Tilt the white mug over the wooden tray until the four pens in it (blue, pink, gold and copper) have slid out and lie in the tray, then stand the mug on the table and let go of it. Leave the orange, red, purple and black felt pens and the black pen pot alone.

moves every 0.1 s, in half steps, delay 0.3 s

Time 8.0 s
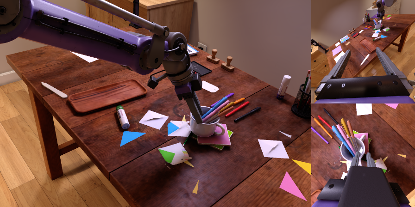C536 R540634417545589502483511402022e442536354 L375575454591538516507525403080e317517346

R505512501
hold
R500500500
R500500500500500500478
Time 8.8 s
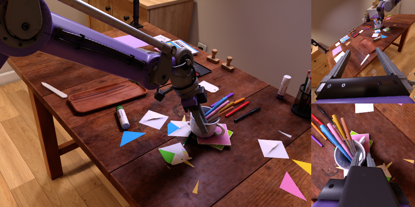C536 R544642417545589502483511402017e447541356 L375575454591538516507525403080e317517346

hold
R497478502
R492458507500498500500
R486454515500484500500
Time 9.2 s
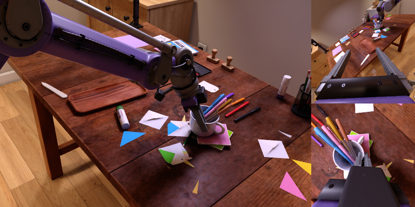C536 R544642417545589502483511402006e447541357 L375575454591538516507525403080e317517346

R481460523500466500500
R478470526502454499500
R477478527502446499500
R475482528502444499500
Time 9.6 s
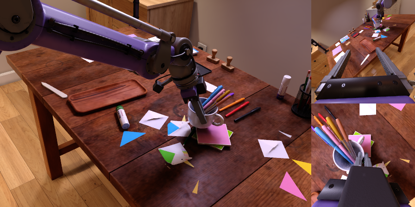C536 R542635420544590505491510401006e444538355 L375575454591538516507525403080e317517346

R472484532500444500500
R471488533500444500500
R470490531500442500500
R467492531500442500500
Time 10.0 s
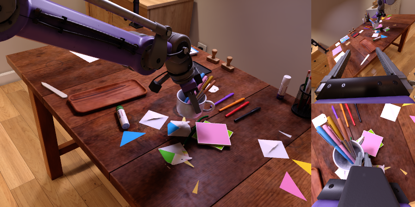C536 R537630426539589522530510405006e441533352 L375575454591538516507525403080e317517346

R465492532498444501500
R465494532497444502500
R464496533493444504500
R464496533489444502500
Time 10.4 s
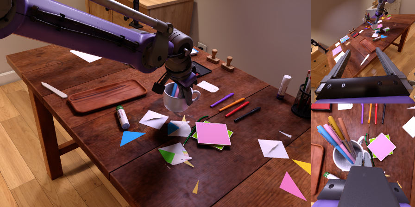C536 R529628434524590536571509430006e441532351 L375575454591538516507525403080e317517346

R464496533488444500500
R463498531488446500500
R461498532490446499500
R461498532489446497500
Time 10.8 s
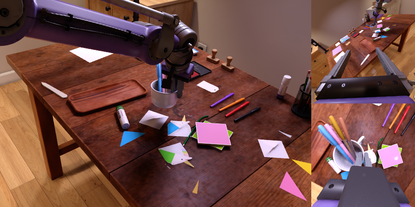C536 R521628441507593536593506465006e443536354 L375575454591538516507525403080e317517346

R461498532488446495500
R462500534487446494500
R462500534488446491500
R463500536488446491500
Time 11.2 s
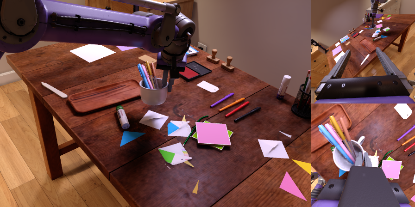C536 R514628447497596529600503500006e444540357 L375575454591538516507525403080e317517346

R461502537490446490500
R461502537490446487500
R461502537492448486500
R462502538492448486500
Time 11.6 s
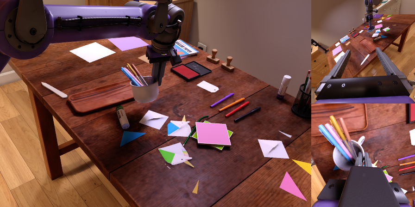C536 R505628456494598517590498544006e444548366 L375575454591538516507525403080e317517346

R461504541493446483500
R461504544494446482500
R459504545499448482500
R459504545501448481500
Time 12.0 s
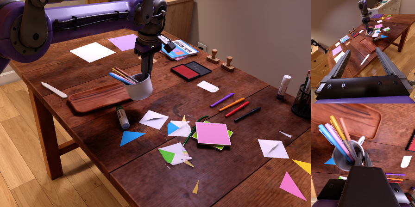C536 R498629463499599510568493573006e441551370 L375575454591538516507525403080e317517346

R460506546501448481500
R457508550502448480500
R457508550505448481500
R458508547506452483500
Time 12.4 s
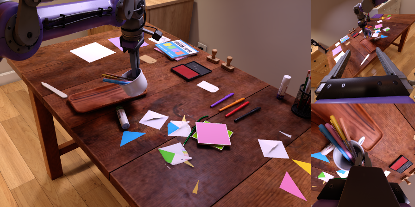C536 R489630473510599511532487594006e436553374 L375575454591538516507525403080e317517346

R462510543505458485500
R467510538506470487500
R471510533507484489500
R482506520505492493500
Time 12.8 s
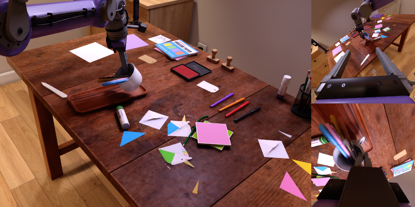C536 R480633483518596520494481598006e430553376 L375575454591538516507525403080e317517346

hold
hold
hold
R499498498504500491500
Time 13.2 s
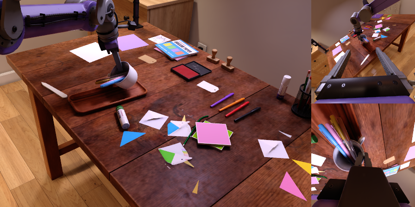C536 R475635489522594526481478596006e426553378 L375575454591538516507525403080e317517346

R496498498510500481500
R493498495515500475500
R492496493518502471500
R492494493518502471500
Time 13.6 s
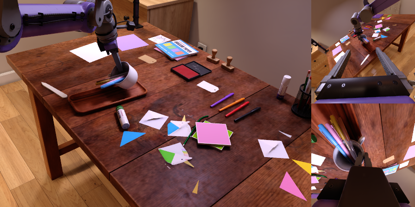C536 R475635489526592528480477595006e426551377 L375575454591538516507525403080e317517346

R491494492518500471500
R489492493517500469500
R489490493517500469500
R487488494518500471500
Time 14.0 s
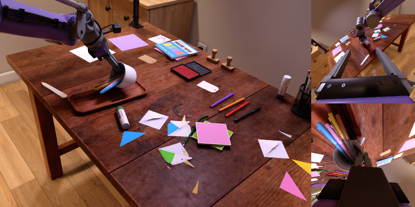C536 R473634488544580540475469592006e420543373 L375575454591538516507525403080e317517346

R488488491520500470500
R488488491520500470500
R489490493518500471500
R504492502518502471500
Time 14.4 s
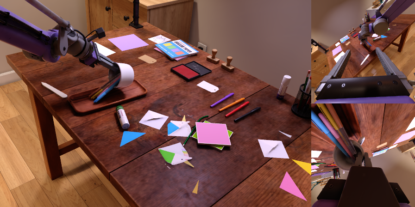C536 R471632486560562550467463587006e416540371 L375575454591538516507525403080e317517346

R520492514518500471500
R537496525514500476500
R550498531509500483500
R555498535506500490500
